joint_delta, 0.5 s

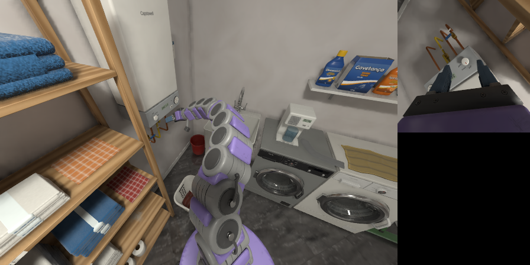R joints -1 11 26 16 17 16 -52, 708 -150 1314, 71 43 -55, -20 88 43, 60. Torso joints 255. Base. Camera 44 91 1812, 62 -42 -66, -56 -83 0

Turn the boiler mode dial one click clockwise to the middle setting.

R367562585452844542212500 T501 B500500500
